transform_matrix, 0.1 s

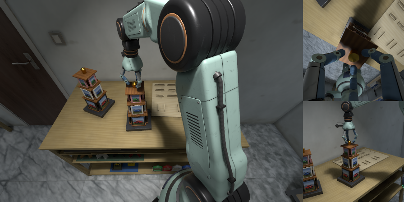R 509 -47 350, -1 2 -100, -51 -86 -2, 46, tips 0 -31 147, 27 15 147, -27 15 146. Base. Head -34 47. Camera 36 166 764, 56 -38 -74, -56 -83 0
matrix: 0.861 -0.509 -0.008 0.509 -0.509 -0.861 0.023 -0.047 -0.019 -0.016 -1.000 0.350; gripper: 0.046; thumb: 0.000 -0.031 0.147; index: 0.027 0.015 0.147; middle: -0.027 0.015 0.146
base: 0.000 0.000 0.000
head: -0.593 0.826

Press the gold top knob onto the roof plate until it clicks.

matrix: 0.861 -0.509 -0.009 0.507 -0.509 -0.861 0.023 -0.050 -0.019 -0.016 -1.000 0.374; thumb: 0.000 -0.030 0.146; middle: -0.027 0.016 0.146
